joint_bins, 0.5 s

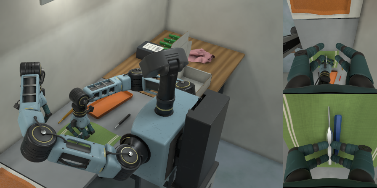R joints 76 21 -83 93 -103 93 72, 458 -29 5, 0 0 -100, -100 3 0, 3, tips 19 -10 108, 19 9 108, -19 9 109, -19 -9 109. L joints 117 41 -96 88 -70 102 47, 492 189 230, 0 0 -100, 100 -3 0, 27, tips 19 22 131, 19 -22 131, -19 -22 131, -19 22 131. Torso joints 573. Base. Camera -365 991 1162, 38 -73 -57, -86 -50 7

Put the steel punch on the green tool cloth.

137 143 138 148 140 141 132 21 128 116 135 128 145 141 128 145 142 128 110 142 128 127 128 128 128 128 129 63 128 128 128 128 128 128 128 128 128 128 128 128 128 128 128 128
